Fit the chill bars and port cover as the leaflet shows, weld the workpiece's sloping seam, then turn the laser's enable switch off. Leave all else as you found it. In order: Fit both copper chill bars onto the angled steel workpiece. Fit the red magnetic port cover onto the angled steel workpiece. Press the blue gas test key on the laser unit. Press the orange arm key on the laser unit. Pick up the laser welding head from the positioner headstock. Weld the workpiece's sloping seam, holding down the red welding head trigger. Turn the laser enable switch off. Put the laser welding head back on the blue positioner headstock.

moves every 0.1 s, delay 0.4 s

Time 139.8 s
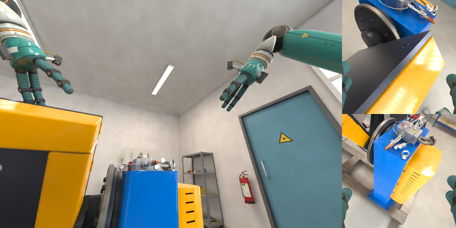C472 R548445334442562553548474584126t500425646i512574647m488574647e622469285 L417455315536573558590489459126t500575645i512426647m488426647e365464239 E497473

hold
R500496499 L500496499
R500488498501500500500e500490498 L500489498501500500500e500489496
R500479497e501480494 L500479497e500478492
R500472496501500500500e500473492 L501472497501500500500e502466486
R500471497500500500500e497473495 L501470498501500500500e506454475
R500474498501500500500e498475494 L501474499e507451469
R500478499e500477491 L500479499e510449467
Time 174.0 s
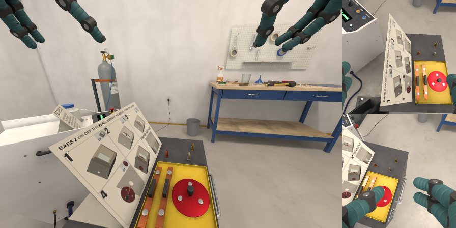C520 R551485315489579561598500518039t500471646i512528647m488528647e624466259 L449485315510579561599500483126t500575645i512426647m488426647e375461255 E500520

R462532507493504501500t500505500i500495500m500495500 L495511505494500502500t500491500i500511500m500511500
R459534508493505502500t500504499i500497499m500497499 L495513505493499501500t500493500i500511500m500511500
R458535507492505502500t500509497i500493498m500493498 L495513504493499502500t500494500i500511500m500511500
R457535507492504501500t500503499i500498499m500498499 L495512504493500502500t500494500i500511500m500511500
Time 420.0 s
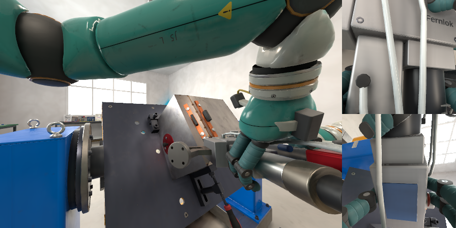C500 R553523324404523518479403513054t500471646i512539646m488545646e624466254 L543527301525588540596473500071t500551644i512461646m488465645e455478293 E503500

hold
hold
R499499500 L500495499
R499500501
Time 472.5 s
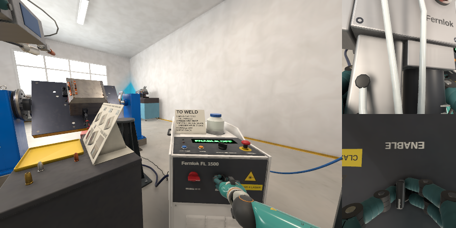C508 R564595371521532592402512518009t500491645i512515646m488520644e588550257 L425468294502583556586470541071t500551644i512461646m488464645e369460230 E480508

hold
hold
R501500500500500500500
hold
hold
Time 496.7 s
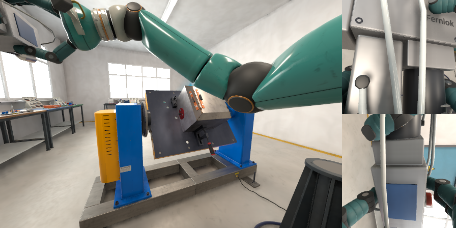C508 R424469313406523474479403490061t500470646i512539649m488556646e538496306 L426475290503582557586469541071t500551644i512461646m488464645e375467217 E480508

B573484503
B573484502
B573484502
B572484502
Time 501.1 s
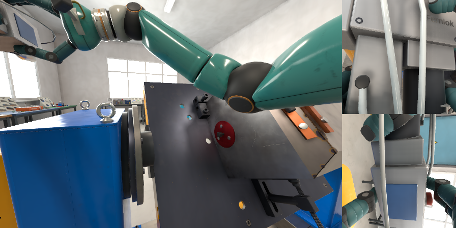C508 R424469313406523474480403489060t500470646i512539649m488556647e538496306 L426476291503581558586468540071t500551644i512461646m488464645e375467216 E480508

hold
Rt500484500i500515500
Rt500477500i500519499
Rt500477499
Rt500482498i500511498
Rt500494500i500501499
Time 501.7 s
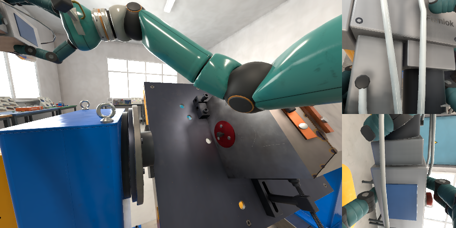C508 R424469313406523474480403489060t500470646i512539649m488556647e538496306 L426476291503581558586468540071t500551644i512461646m488464645e375467216 E480508

Rt500500501i500498499 L501493497498500501500
Rt500503501i500497499
hold
L500493497499501502500
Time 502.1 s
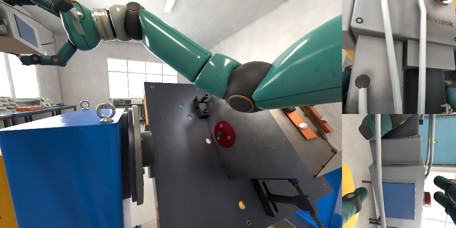C508 R424469313406523474479403490094t500445645i512557648m488556647e538496306 L426476291503581558586468541071t500551644i512461646m488464645e375467216 E480508

R501499498
hold
hold
hold
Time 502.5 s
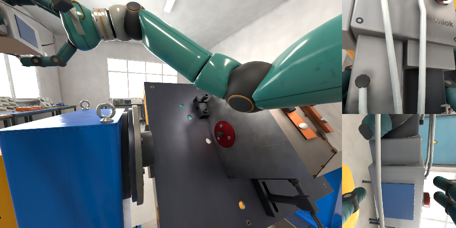C508 R424469313406523474479403489092t500446646i512554647m488556646e538496306 L426476290503582557585468541071t500551644i512461646m488464645e375467216 E480508

hold
R507498500
R513496502
R520495505
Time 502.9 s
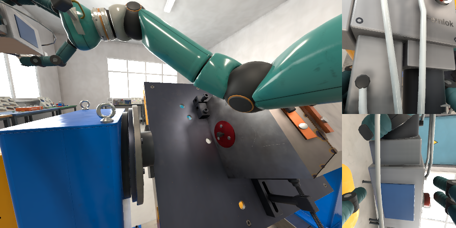C508 R424469313406523474479403489092t500446646i512554647m488556647e538496306 L426476290503582557586469541071t500551644i512461646m488464645e375467216 E480508

R526494506
R530493506
R532494505500501500500
R538495505500505500500
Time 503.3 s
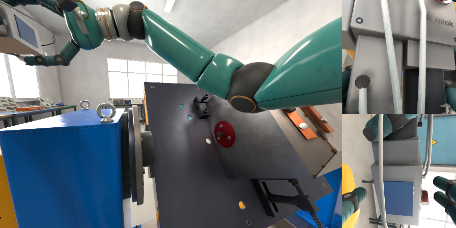C508 R427468314406523474479403489092t500446646i512554647m488556646e540496307 L426476290503582557586469541071t500551644i512461646m488464645e375467216 E480508

R545497503500508500500
R549498503500509500500
R550498503500509500500
R549498503500509500500 L501492497499500502500
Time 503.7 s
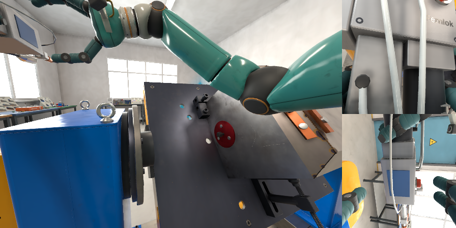C508 R439466317406523475479403490092t500446646i512554647m488556647e549498308 L426476290503582557586469541071t500551644i512461646m488464645e375467216 E480508

R549498502500510500500
R549498503500510500500
R547498503500509500500e545500487
R538499501500507500500
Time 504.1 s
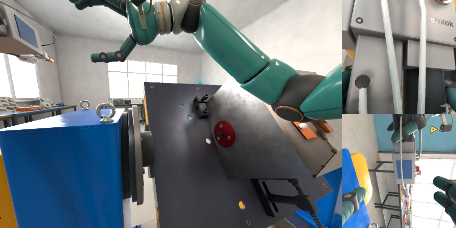C508 R459465319403523488478403493092t500446646i512554647m488556647e569501308 L426476290503582557586469541071t500551644i512461646m488464645e375467216 E480508

R527499501500505500500
R514499500
R505499499
R501499499
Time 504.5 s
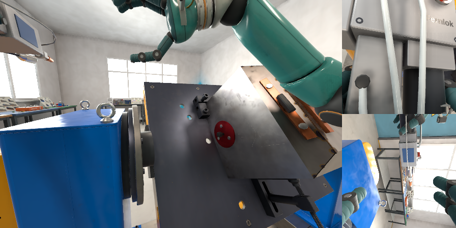C508 R480464321403523503477403496092t500446646i512554647m488556646e589503304 L426475290503582557586469541071t500551644i512461646m488464645e375467217 E480508

hold
R501499499 L501494498
L503495504499501502500
L504498511498501502500
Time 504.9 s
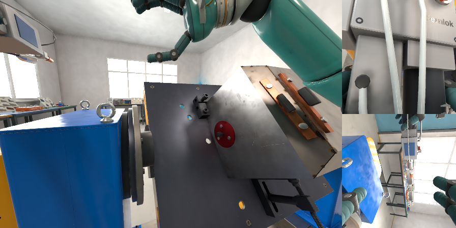C508 R487464322403523507477403497092t500446646i512554647m488556646e596503301 L426475290503582557586469541071t500551644i512461646m488464645e375467217 E480508

L507500519497502503500
L508502525496502503500
L509502528496503503500
L509502528497503504500
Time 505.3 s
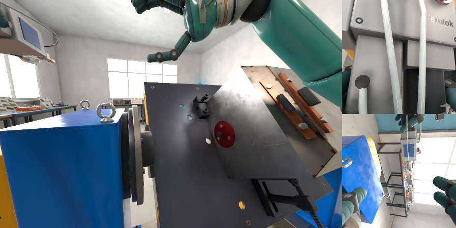C508 R487464322403523507477403497092t500446646i512554647m488556647e596503301 L426476293503582557586469541071t500551644i512461646m488464645e376467218 E480508

L509502528497502504500
L509502528497502503500
L509503528498502503500
L509503527498503504500
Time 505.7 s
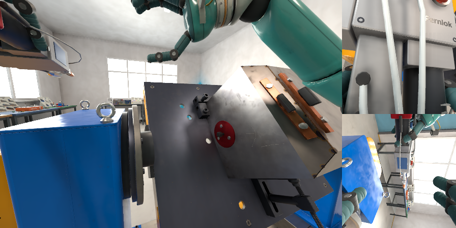C508 R487464322403523507477403497092t500446646i512554647m488556647e596503301 L429480304503585552588473539071t500551644i512461646m488464645e380469228 E480508

L508504525498503504500
L506504523499502504500
L503507520
L501509517
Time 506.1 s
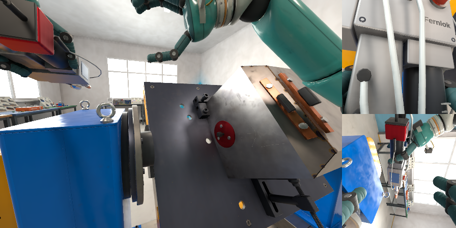C508 R487464322403523507477403497092t500446646i512554647m488556647e596503301 L433485318502588547590478538071t500551644i512461646m488465645e387469239 E480508

L499511513
L497511511
L497508508
L498505505
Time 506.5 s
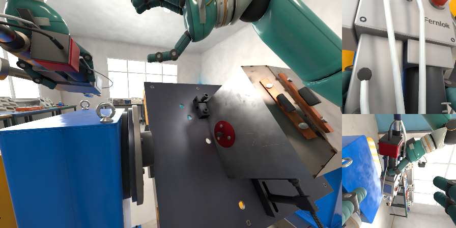C508 R487464322403523507477403497092t500446646i512554647m488556647e596503301 L434491328501590544591481536071t500551644i512461646m488465645e394470247 E480508

L500499501
hold
hold
L501492498503500502500
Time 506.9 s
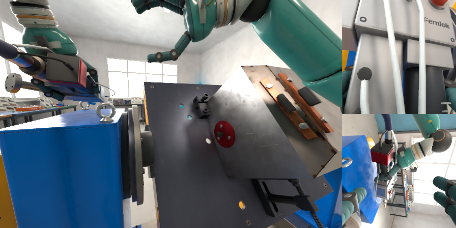C508 R487464322403523507477403497092t500446646i512554647m488556647e596503301 L433498333501590544591481536071t500551644i512460646m488465645e395474249 E480508

L501493498504500502500
hold
hold
hold
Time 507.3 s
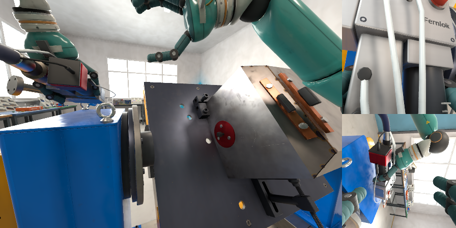C508 R487464322403523507477403497092t500446646i512554647m488556647e596503301 L433499334501590544591481536071t500551644i512460646m488465645e395475249 E480508

L501492498503500502500
hold
hold
hold
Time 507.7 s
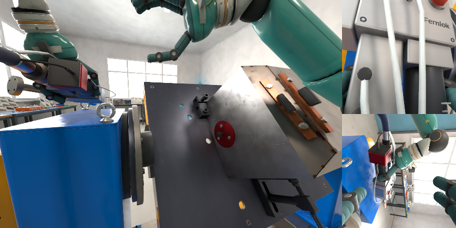C508 R487464322403523507477403497092t500446646i512554647m488556647e596503301 L433499334501589545591481536071t500551644i512461646m488465645e395475249 E480508

L501498498505499502500
L501504499506498502500
L500508499506498502500
L500506499507498502500
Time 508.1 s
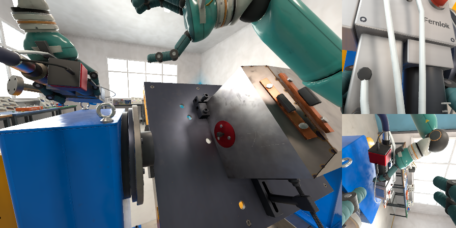C508 R487464322403523507477403497092t500446646i512554647m488556646e596503301 L433499334501589545591481536071t500551644i512461646m488465645e395475248 E480508

L501501498
hold
hold
hold
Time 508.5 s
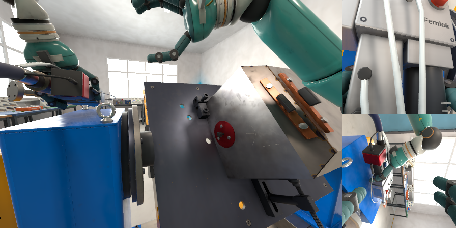C508 R487464322403523507477403498092t500446646i512554647m488556647e596503301 L433504334499587550591479537071t500551644i512460646m488465645e393478247 E480508

hold
hold
hold
L501492498
hold
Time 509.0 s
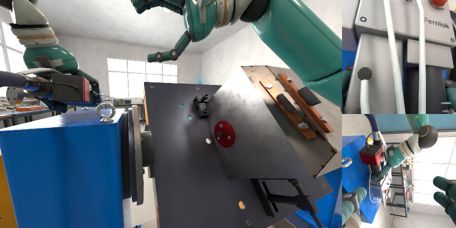C508 R487464322403523507477403497092t500446646i512554647m488556647e596503301 L433505334499586552590479537071t500551644i512460646m488465645e393480246 E480508

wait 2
L501494498
L501496498
L501498498
L501499498
L501498498502500503500
L501498498
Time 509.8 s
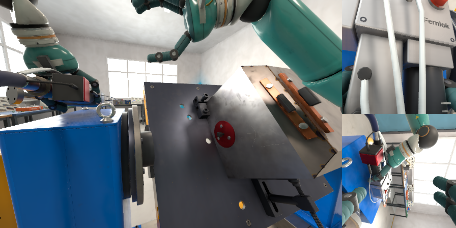C508 R487464322403523507477403497092t500446646i512554647m488556647e596503301 L433505334499586551590479537071t500551644i512460646m488465645e393480246 E480508

L501498498
L500499498
L500498498
L500499498501500501500
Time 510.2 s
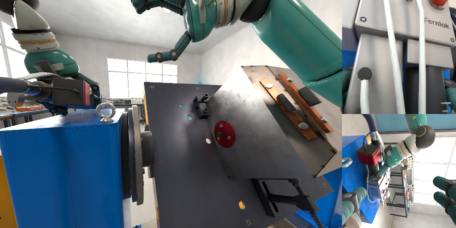C508 R487464322403523507477403497092t500446646i512554647m488556647e596503301 L433508334499586551591479537071t500551644i512460646m488465645e393481246 E480508

L501500498
L501502498
L501504498
L501494498502500502500
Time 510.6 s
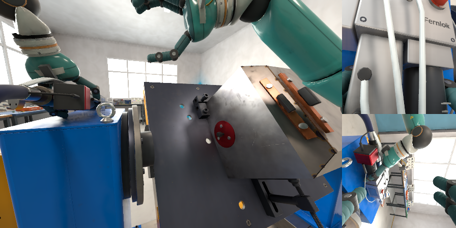C508 R487464322403523507477403497092t500446646i512554647m488556646e596503301 L433509334498586552591480537071t500551644i512461646m488465644e392482246 E480508

L502494498501499501500m500517500
R501498499
hold
hold
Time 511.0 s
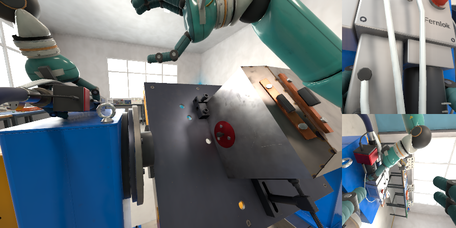C508 R487464322403523507477403497092t500446646i512554647m488556647e596503301 L432510335498585552591480536070t500551644i512461646m488467643e392482246 E480508

hold
hold
hold
hold
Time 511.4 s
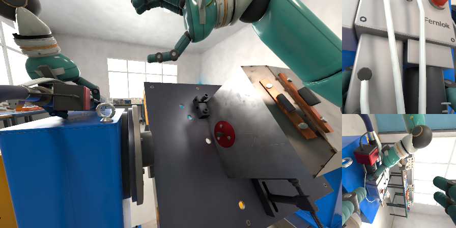C508 R487464322403523507477403497092t500446646i512554647m488556647e595503301 L433509334498586552591481537070t500551644i512461646m488466644e392481246 E480508

L501494498502500502500
hold
hold
L500494498
L501494498502500502500
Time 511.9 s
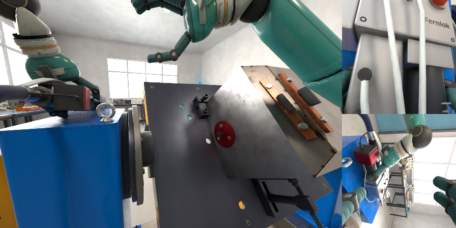C508 R487464322403523507477403497092t500446646i512554647m488556647e596503301 L433510334498586552591481537070t500551644i512461646m488466644e392481246 E480508

hold
L501494498
hold
L500499499500500499500t500479499i500518497m500515499
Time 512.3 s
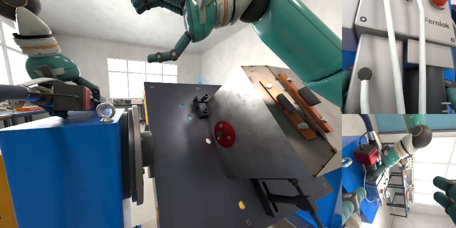C508 R487464322403523507477403497092t500446646i512554647m488556647e596503301 L433509334497586552591481536070t500551644i512461646m488466644e392481246 E480508

Lt500493500i500506500m500505500
Lt500501500i500500501m500499500
L501499499t500501500i500498500m500498501
Lt500501500i500498500m500496501
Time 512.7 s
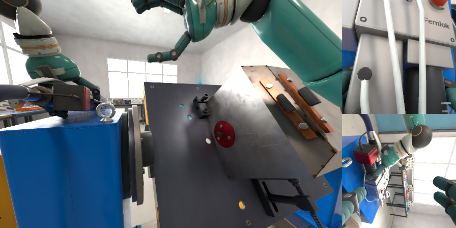C508 R487464322403523507477403497092t500446646i512554647m488556647e596503301 L433509334497586551591482536071t500551644i512460646m488466644e392481246 E480508

Lt500501500i500499499m500495501
Lt500507501i500490499m500480502
Lt500509501i500486499m500476501
Lt500507501i500486499m500469500
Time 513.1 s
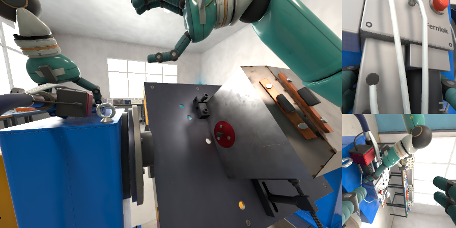C508 R487464322403523507477403497092t500446646i512554647m488556647e595503301 L433510334498586552591480536080t500557644i512454647m488465644e392482246 E480508

Lt500499501i500496500m500472499
Lt500495501i500501500m500478498
Lt500494501i500503501
Lt500496500m500489498
